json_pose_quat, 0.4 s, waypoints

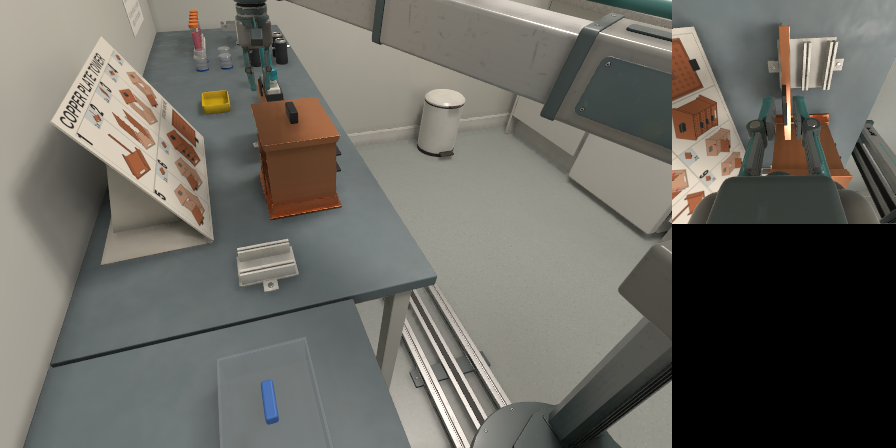R 517 -817 163, 2 0 -100, -100 0 -2, 20. Base. Camera 583 58 480, -21 -72 -66, -96 28 0
{"arm": {"position": [0.517, -0.817, 0.163], "rotation": [0.009, -0.706, 0.709, -0.008], "gripper": 0.020}, "base": [0.000, 0.000, 0.000]}

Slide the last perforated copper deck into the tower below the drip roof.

{"arm": {"position": [0.517, -0.817, 0.154], "rotation": [0.009, -0.705, 0.709, -0.010]}}
